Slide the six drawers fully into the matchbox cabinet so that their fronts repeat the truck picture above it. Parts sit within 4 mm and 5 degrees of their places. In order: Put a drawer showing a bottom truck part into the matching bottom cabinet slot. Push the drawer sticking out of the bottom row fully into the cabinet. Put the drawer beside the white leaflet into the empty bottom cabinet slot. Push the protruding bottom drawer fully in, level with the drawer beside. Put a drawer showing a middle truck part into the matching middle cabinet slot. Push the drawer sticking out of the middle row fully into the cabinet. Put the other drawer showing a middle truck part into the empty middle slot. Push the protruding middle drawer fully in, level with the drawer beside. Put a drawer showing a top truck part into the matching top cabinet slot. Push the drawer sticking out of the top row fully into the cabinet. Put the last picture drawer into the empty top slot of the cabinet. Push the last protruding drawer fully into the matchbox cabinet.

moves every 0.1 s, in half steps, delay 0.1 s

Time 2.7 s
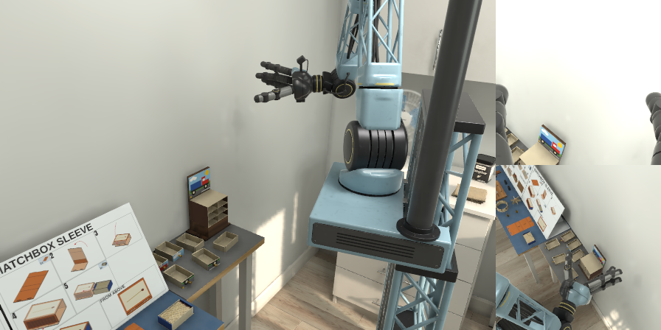C523 R514575602400507507505478597152t500407676i530622659m500590678r470622659e584471538

R500458500e500458500
R502460499e500460503
R500458500e500458500
R500458500e500458500
R500458500e500458500
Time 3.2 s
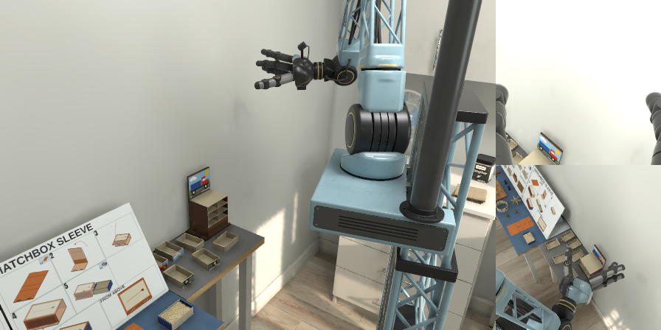C523 R514562601400507507505478597152t500407676i530622659m500590678r470622659e584460538

R499460498e500460503
R500458500e500458500
R500458500e500458500
R500458500e501458502
R500458500e500458500
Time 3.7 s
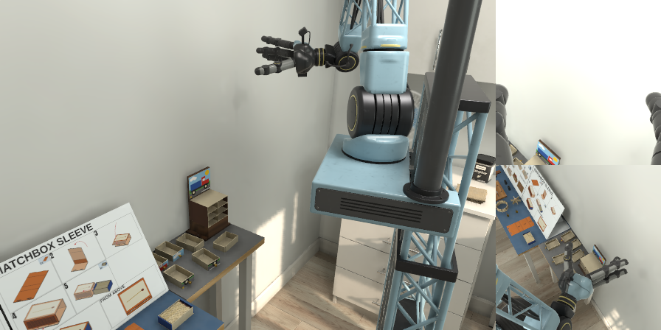C523 R514552601400507507505478597152t500407676i530622659m500590678r470622659e584449538

R500458500e500458500
R500458500e500458500
R500460500e500458503
R500460500e500458503
R500458500e500458500
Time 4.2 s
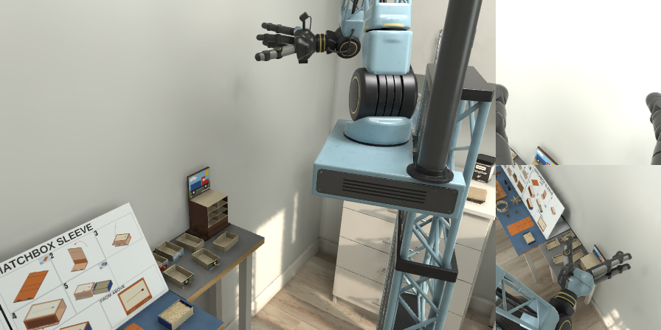C523 R514540602400507507505478597152t500407676i530622659m500590678r470622659e584437538

R500458500e500458500
R500456500e500458497
R500458500e500458500
R500458500e498458501
R500458500e500458500
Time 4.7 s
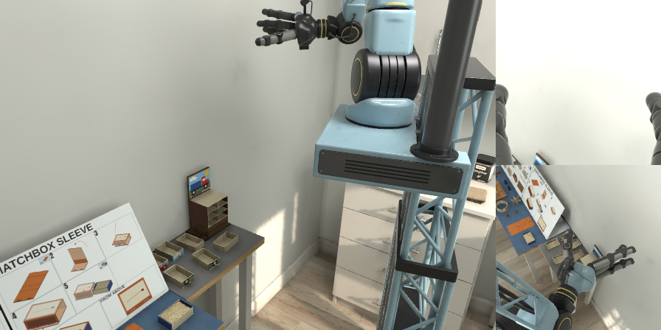C523 R514530602400507507505478597152t500407676i530622659m500590678r470622659e584426538

R500460500e501460502
R502460499e501460502
R500460500e500458503
R500462500e499460506
R499468498e499462511
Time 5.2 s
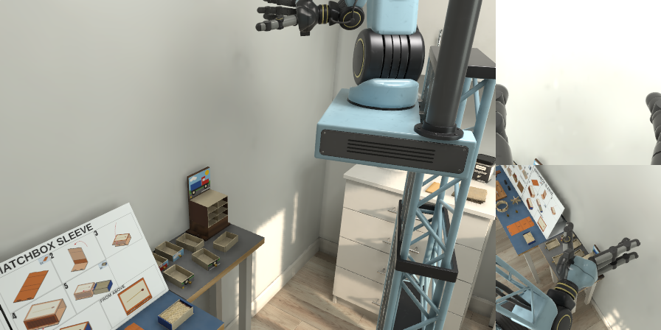C523 R514518602400507507505478597152t500407676i530622659m500590678r470622659e584415539

R500476500e500470510
R500484500e501480504
R500490500e500490500
hold
hold
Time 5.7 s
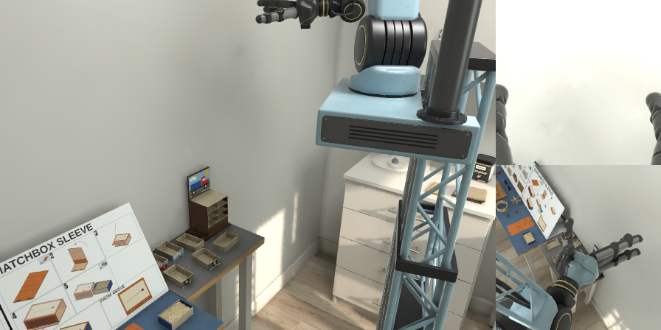C523 R514515601400507507505478597152t500407676i530622659m500590678r470622659e584410540

hold
hold
R493514495494500489500t500503500i500503498m500497500r500503498
R484532487483498475500t500506500m500494500
R473554475474498457500t500509500m500491500
R465572469470500442500t500510500m500490500
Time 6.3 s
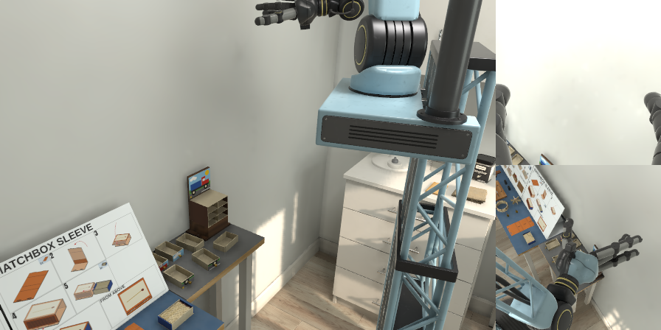C523 R512520600402519504502486599149t500412676i530624658m500585679r470624658e583409535

R460582465470506437500t500510499m500490499
R460584465476510437500t500508499m500491499
R460584465485512438500t500507500m500497500
R458582467490514442500t500500501m500498500
R457582465496516447500t500504502i500497503m500485502r500497503
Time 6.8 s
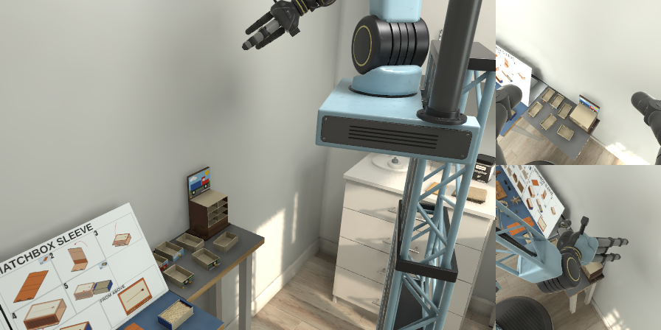C523 R502544590426567500507508599124t500425676i530625657m500573678r470625657e577407525

R460580465503516452500t500498499i500501500m500499500r500501500
R465568469506514462500t500502499m500502500
R472556474509512473500t500502499i500501499m500506499r500501499
R476550476508510478500e472508519
R478546479508510481500e470510521
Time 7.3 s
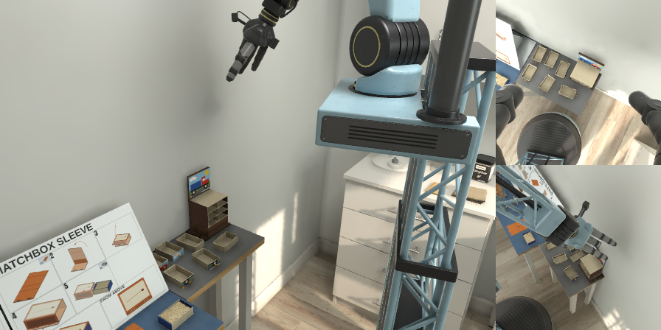C523 R493565582456589510523500597121t500426676i530623658m500570678r470623658e568408528

R482538484507508487500i500502498r500502498e470508516
R484532487508506491500
R487530487508506494500
R487530487508506494500
R486530488507506492500
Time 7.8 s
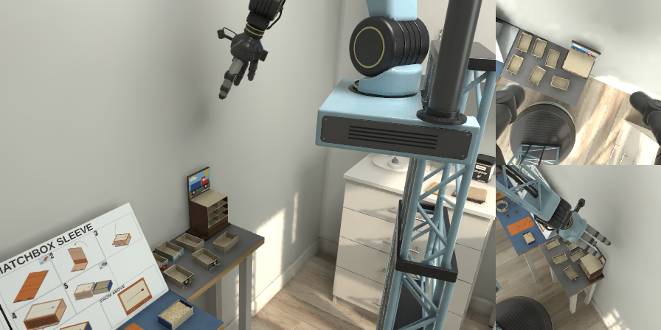C523 R490573579464592519529492595120t500427676i530623659m500571678r470623659e560411532

R482536486507506492500
R471556479512510493500e435528534
R461576477516514495500e412544554
R459580477519512498500e398554552
R458578472518512504500e394560540
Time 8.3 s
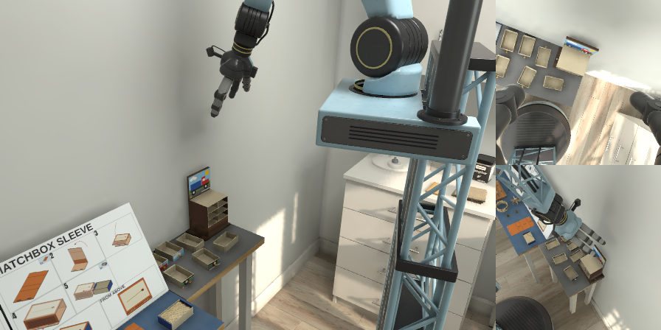C523 R483588575472591531536480591120t500427676i530623659m500571678r470623659e540419541

R464576470518512506500e392568534
R468578469517510512500e383576523
R468580469517510515500e377584508
R471578467513508520500e378592497
R477574465511508524500e382596486
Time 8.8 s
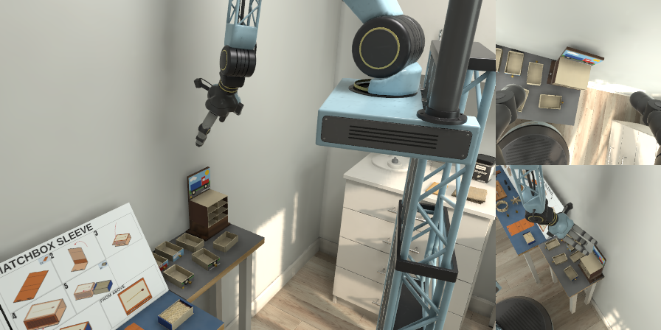C523 R473610568467581548548470583120t500427676i530623659m500571678r470623659e509440545

R484570464510506525500e386600478
R489566463507506528500e395604476
R490564462504504530500e401610471
R494562464501504530500e409616462
R491560469498502532500e416618462
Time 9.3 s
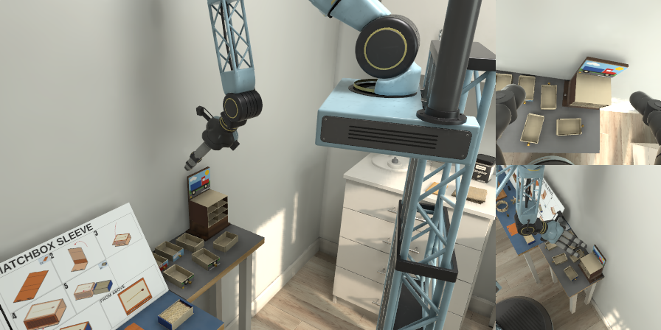C523 R469625559452570554557478579120t500427676i530623659m500571678r470623659e482467537

R486560473496502534500e429624474
R485558478495502532500e441622480
R489548483495500527500e460608491
R493536488496500521500e475584504
R498520494497500512500
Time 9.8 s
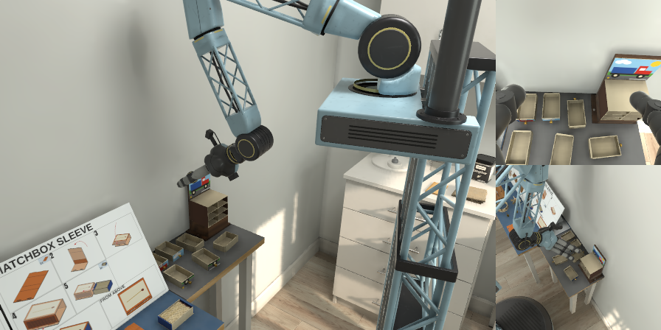C523 R465639553436557552561497579120t500427676i530623659m500571678r470623659e469495533

hold
hold
hold
R505516493t500502500i500502498m500498500r500502498
R511534489502502499500t500505500m500495500
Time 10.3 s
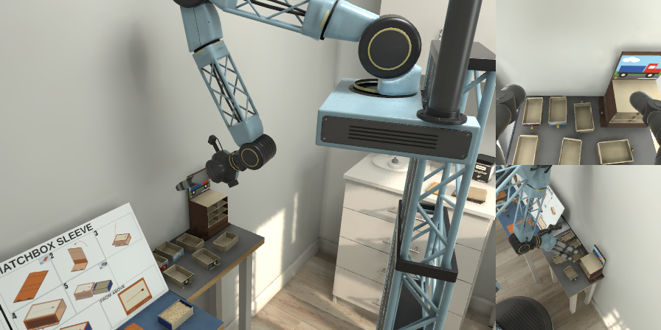C523 R465640553434555551561500579120t500427676i530623659m500571678r470623659e468498534

R515552483500504497500t500508500m500492500
R518562478499504496500t500510500m500490500
R520566477t500509500m500489500
R520566477500502497500t500507500m500488500e486578486
R520568477501504494500t500506500m500488500e488572481
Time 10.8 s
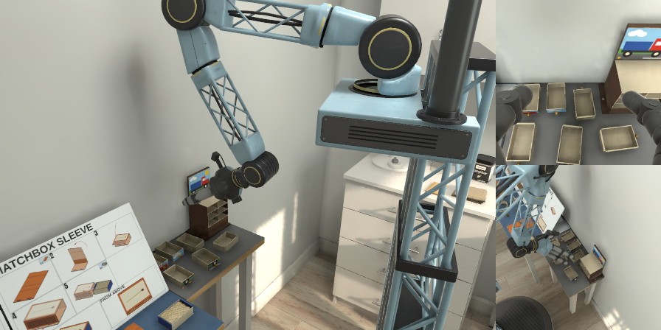C523 R469656548436556553563499578097t500438676i530622660m500558678r470622660e464517531

R520568477501504494500t500506500m500489500e491570482
R520566477499504496500t500507500m500490500e493572485
R521566478499504496500t500508500m500495500
R521566478t500509500m500496500
R520566477499502496500t500509500
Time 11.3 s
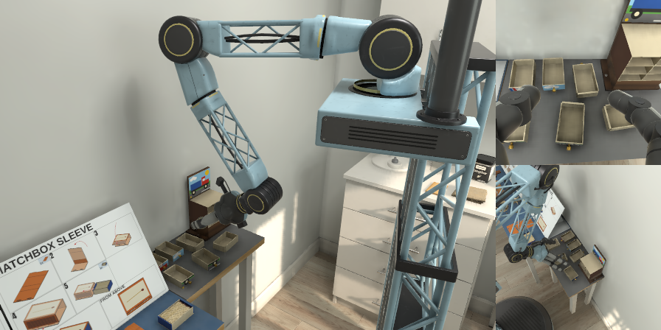C523 R475676541440558555566495575072t500448676i530622660m500544678r470622660e462537527

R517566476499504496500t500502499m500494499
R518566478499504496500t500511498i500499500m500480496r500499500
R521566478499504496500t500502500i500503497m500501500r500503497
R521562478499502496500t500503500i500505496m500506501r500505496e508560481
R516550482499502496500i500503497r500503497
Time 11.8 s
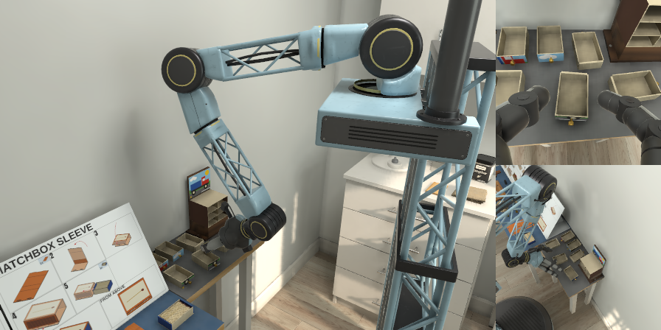C523 R479692536444560557568493573056t500456675i530619662m500535677r470619662e464555524

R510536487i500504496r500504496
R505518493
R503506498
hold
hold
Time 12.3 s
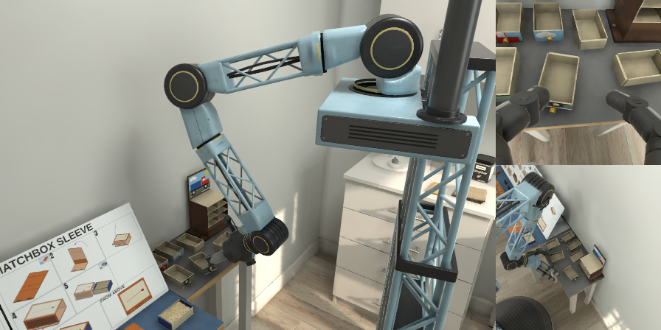C523 R481699534445561557568493573062t500456676i530624657m500542678r470624657e465559522

hold
R492502503495504497500
R483504508489510493500
R473508514483514488500
R468514515479516486500
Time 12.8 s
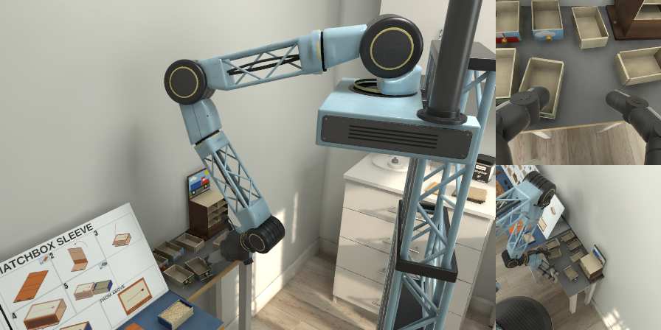C523 R479700535450566557571494570062t500456676i530625657m500542678r470625657e465553528

R470522514480516488500
R479530509483512491500
R495536509
R511532514
R525520519
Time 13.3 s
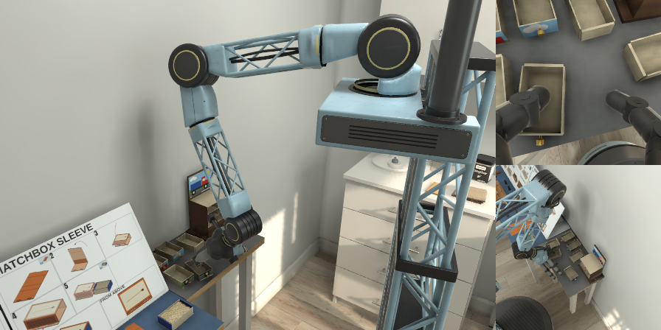C523 R475708538461576552578497563062t500456676i530625657m500542678r470625657e467552537

R531506526
R535500528
R535498528e505502516
R523492520
R511482507
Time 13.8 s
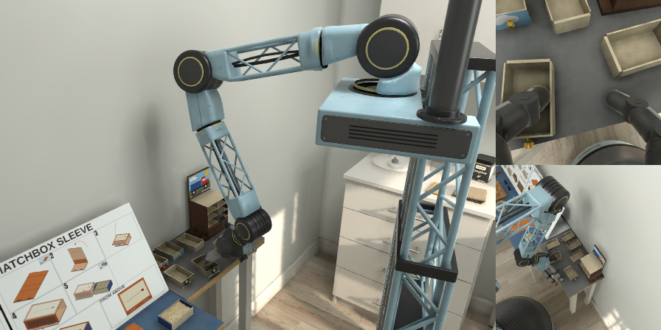C523 R483709545461576551578497563062t500456676i530625657m500542678r470625657e469553542

R501464492504500502500
R496454472508500504500
R491470443517498509500
R491496421526494513500
R493506427524494511500
